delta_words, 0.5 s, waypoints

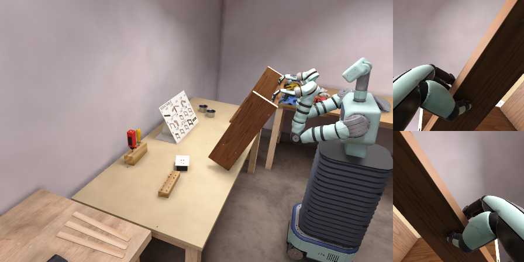R 606 594 1811, -41 83 37, -80 -53 28, 12, tips 12 26 103, 17 50 105, 8 51 105. L 485 593 1495, -56 83 0, 78 52 -33, 12, tips 15 -27 103, 19 -51 105, 1 -52 105. Base. Camera 1787, 2 47 88, 100 -4 0

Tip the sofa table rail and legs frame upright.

R right 1 up 3 near 1 tipaway 0 close 12t504541475i499470481m496485492 L right 1 up 3 near 1 tipaway 0 close 12t504459473i496528484m503514493 B500500500
